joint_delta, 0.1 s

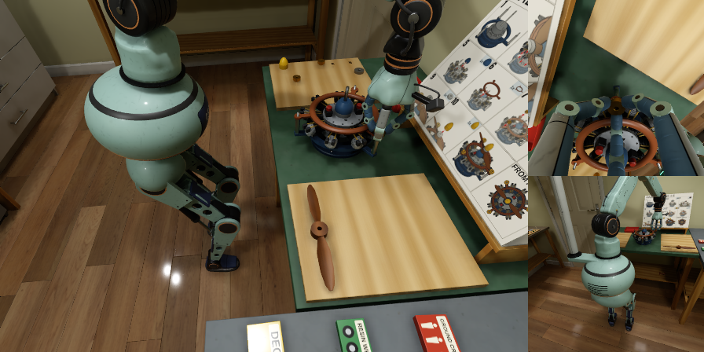R joints 28 37 88 6 48 149, 478 -266 905, 1 1 -100, -100 2 -1, 18, tips 0 -17 145, 16 8 145, -14 9 145. Torso joints 269. Base. Camera 194 -765 1342, 3 67 -74, 100 -8 -4

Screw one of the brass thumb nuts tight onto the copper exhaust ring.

R500497502499500676482t500508496i489493494m511494494 B500500500
